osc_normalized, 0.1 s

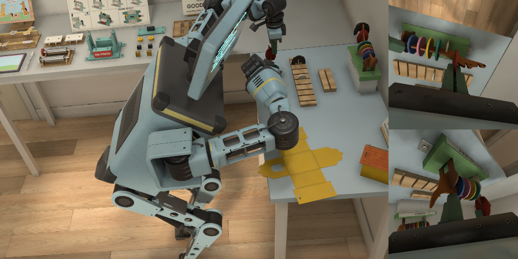R 430 239 107, 42 57 -71, -81 59 0, 0. L 443 363 138, 1 0 -100, -2 100 -1, 3. Base. Camera 271 -1170 1268, -10 70 -71, 99 2 -12

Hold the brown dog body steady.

[0.000, 0.000, 0.000, 0.000, 0.000, 0.000, 1.00, -0.001, -0.003, -0.031, 0.000, 0.000, 0.000, 1.00, 0.000, 0.000, 0.000]
